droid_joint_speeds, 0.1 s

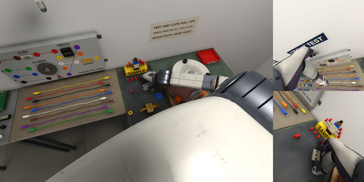R joints -3 55 -32 103 15 -41 49, 439 -347 805, 0 -1 -100, 100 -2 0, 25, tips 16 19 107, 16 75 107, 7 43 74, -10 41 66, -21 40 59. L joints 99 7 -69 76 59 -98 61, 623 -35 1322, 0 0 -100, -100 0 0, 96, tips 15 12 123, 21 -106 124, 4 -106 125, -13 -107 122, -28 -104 102. Torso joints 829. Base. Head -34 60. Camera 104 -37 1523, 41 -28 -87, -56 -83 0

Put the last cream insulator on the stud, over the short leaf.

[0.23, 0.24, -0.33, -0.11, 0.53, 0.47, -0.62, 0.74, 0.000, 0.000, 0.000, 0.000, 0.000, 0.000, 0.000, 0.000, 0.000, 0.000, 0.000, 0.000, -0.005, -0.010, 0.006, 0.00, 0.01, 0.00, 0.02, 0.00, -0.01, 0.01, 0.00, 0.000, 0.000, 0.000, 0.000, 0.000, 0.000, 0.000, 0.000, 0.000, 0.000, 0.000, 0.000, 0.000, 0.000, 0.000, 0.000, 0.000, 0.000, 0.00, 0.00, 0.00]
